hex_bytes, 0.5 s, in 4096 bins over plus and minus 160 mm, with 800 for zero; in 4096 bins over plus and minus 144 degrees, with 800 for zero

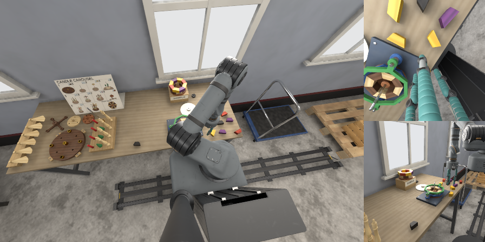R 180 836 360, -1 100 0, 98 1 -18, 53. Base. Camera 939, 0 89 46, 100 0 0

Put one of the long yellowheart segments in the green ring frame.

923B879E78027FF894957800800800
